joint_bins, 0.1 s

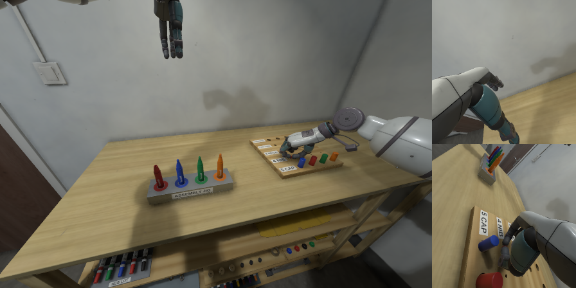R joints -9 77 50 108 103 -58 -53, 609 -575 865, 26 -10 -96, 62 78 8, 0, tips 24 44 134, 28 68 136, 9 54 93. L joints 148 6 -71 69 70 -100 58, 819 -144 1276, 0 0 -100, -100 0 0, 119, tips 22 14 152, 30 -130 154, 6 -130 154. Torso joints 289. Base. Camera 257 -37 1262, 78 -35 -52, -41 -91 0

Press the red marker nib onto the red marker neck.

128 128 128 128 128 128 128 1 128 125 127 128 130 127 128 128 128 128 128 128 128 128 128 128 255 128 128 128 128 128 128 128 128 128 128 128 128 128
